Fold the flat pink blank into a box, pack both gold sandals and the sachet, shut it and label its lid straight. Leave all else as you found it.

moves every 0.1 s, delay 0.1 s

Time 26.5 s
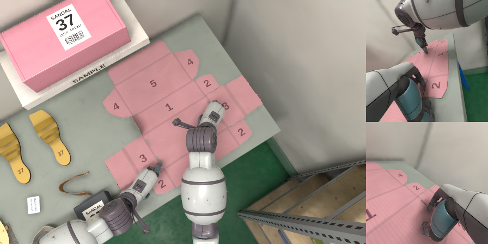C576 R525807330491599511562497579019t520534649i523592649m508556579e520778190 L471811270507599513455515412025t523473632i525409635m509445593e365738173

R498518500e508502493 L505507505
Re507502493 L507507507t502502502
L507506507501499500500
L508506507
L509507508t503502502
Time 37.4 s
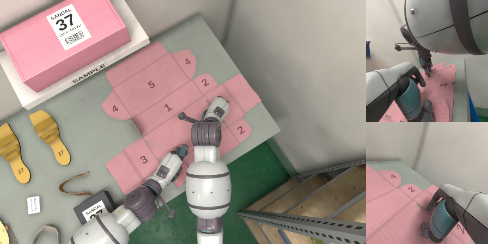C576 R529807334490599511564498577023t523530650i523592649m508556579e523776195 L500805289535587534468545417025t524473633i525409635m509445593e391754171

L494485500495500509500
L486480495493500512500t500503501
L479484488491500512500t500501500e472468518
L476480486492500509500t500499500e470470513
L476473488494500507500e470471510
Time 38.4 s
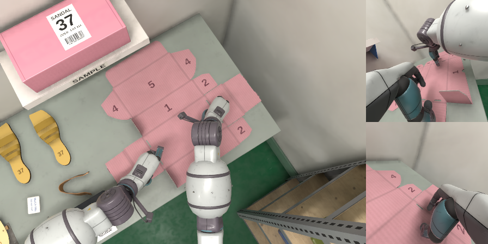C576 R529807334490599510564498577024t523529650i523592649m508556579e523776195 L476787281511598518460521411027t524475633i525409635m509445593e366729181

L444509515497500503500e470479493
L444511514e472484490
L445514513e473488487
L448517512e477492487
L453524510e482496488
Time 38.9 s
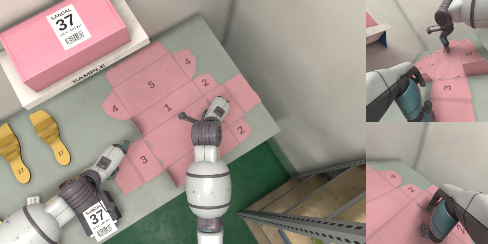C576 R529807334490599510564498577024t522529650i523592649m508556579e523776195 L443791287506599515459516410027t524475633i525409635m509445593e351719177

L465534505
L476539502
L489535501
L496526502
L500521503
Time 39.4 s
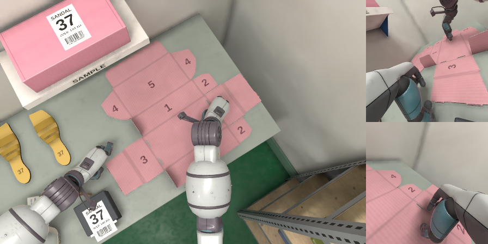C576 R529807334490599510564498577024t522529650i523592649m508556579e523776195 L428806288507599514459516410027t524475633i525409635m509445593e346722172

L501520502
L501513503
L501507503
hold
hold
L506505507
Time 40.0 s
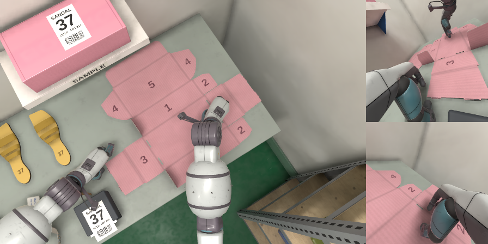C576 R529807334490599511564498577024t523530650i523592649m508556579e523776195 L428810287506599514459516410026t524474633i525409635m509445593e348724171

L511503510e508500507
L512503511
L509503509t502500501
L508503506
hold
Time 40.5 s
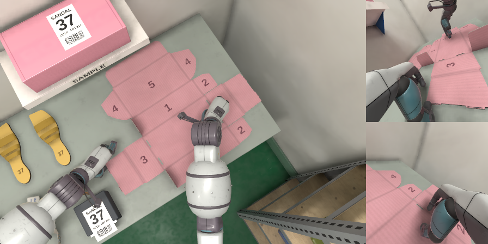C576 R529807334490599510564498577024t522530650i523592649m508556579e523776195 L431810290506599514459515410028t522476634i525409635m509445593e351724174

hold
L506502505t504498499
L506499505499499501500t505497499
L507497506
L507494506499500501500
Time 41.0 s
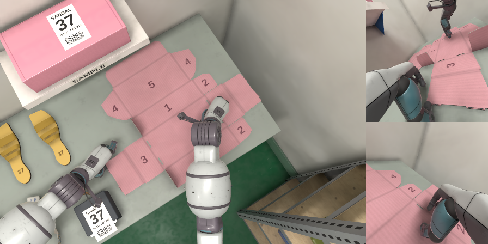C576 R529807334490599510564498577023t522530650i523592649m508556579e523776195 L431809290505599513458514410029t522476635i525409635m509445593e351723174

L508494505499500501500t505495498
L509494506498499502500t506495497
L510495507498499502500
L510494507498499502500t506494497
L509494507498499502500
